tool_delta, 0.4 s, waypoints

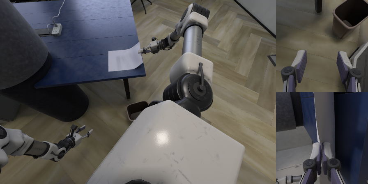R 17 604 668, -94 33 -9, 33 94 3, 1. L -341 793 142, 29 73 62, 91 0 -42, 50. Camera 1414, 0 88 48, 100 0 0

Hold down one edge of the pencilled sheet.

R475370589470509503499 L500500500500500500500
